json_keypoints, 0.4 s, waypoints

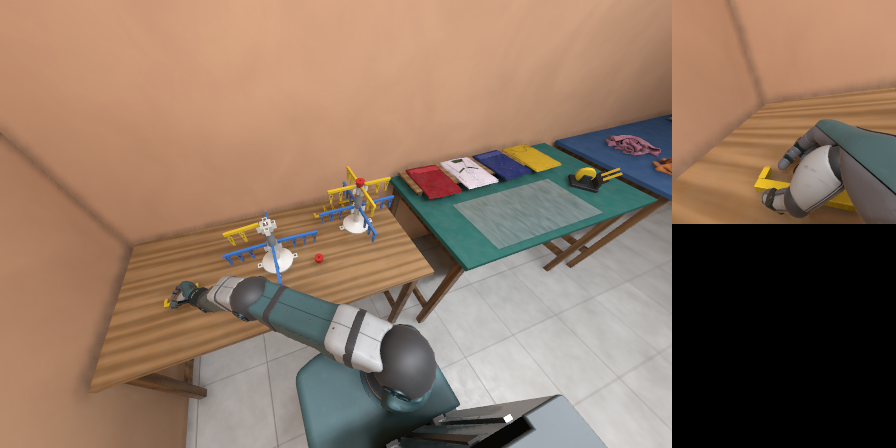R 583 617 29, 0 82 -57, 100 -1 0, 17, tips 15 24 125, 15 69 126, 6 44 75. Base. Head -20 48. Camera 14 146 881, 63 -23 -74, -34 -94 0
{"arm": {"points": [582.3, 518.1, 98.0, 564.1, 616.7, 29.4, 601.5, 616.4, 29.3], "thumb": [15.3, 24.1, 124.5], "index": [15.3, 69.1, 125.6], "middle": [6.3, 43.7, 74.6]}, "base": [0.0, 0.0, 0.000], "head": [-0.351, 0.830]}

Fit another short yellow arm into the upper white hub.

{"arm": {"points": [582.7, 517.7, 80.9, 564.7, 616.3, 12.4, 602.0, 616.0, 12.3], "thumb": [15.4, 24.0, 124.5], "index": [15.2, 69.3, 125.6], "middle": [6.3, 43.8, 74.5]}, "head": [-0.348, 0.830]}
